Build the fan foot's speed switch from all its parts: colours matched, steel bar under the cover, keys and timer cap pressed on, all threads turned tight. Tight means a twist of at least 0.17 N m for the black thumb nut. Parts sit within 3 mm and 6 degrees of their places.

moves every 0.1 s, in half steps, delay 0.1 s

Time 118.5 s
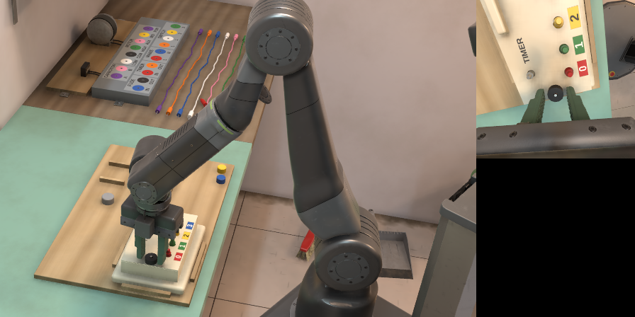C534 R479760539500600500597500477033e527624518

R502500499498386501500
R501498502498386501500
R501498502500414500500
R502500499500458500500
R502500499
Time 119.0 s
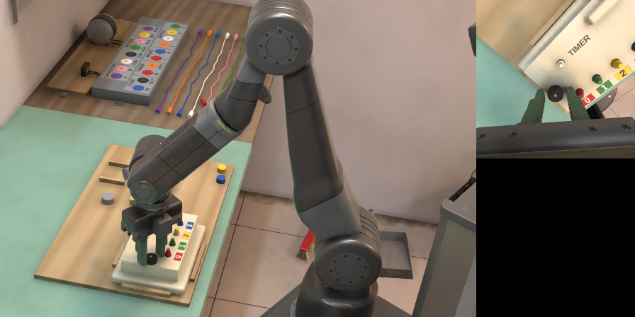C534 R479760539500600500572500569033e527625519

hold
hold
R501498502500500500467
hold
R502500499
R502500499
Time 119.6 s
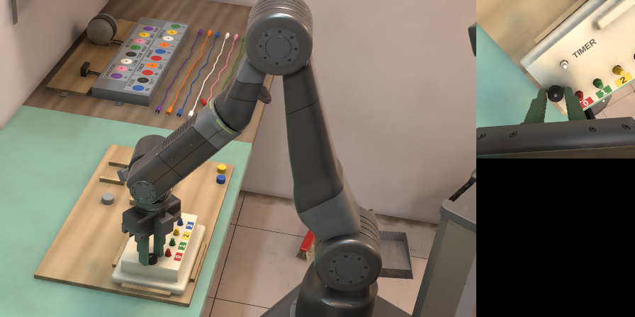C534 R479760539500600500569500573024e527625519

hold
hold
R502500499500526500500
R502500499500572500500
R502500499500602500500
R502500499500612500500
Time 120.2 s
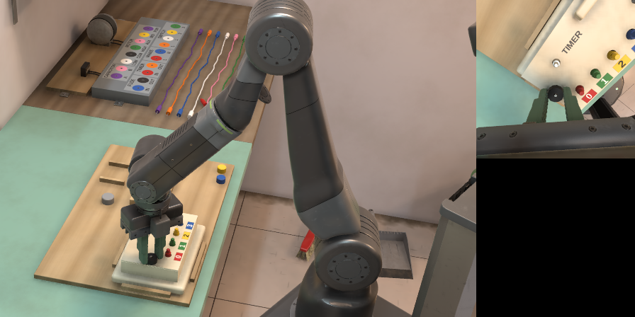C534 R479760539500600500590500545023e527625519

R502500499502614499500
R502500499502614499500
R502500499500612500500
R502500499500612500500
R502500499500614500500
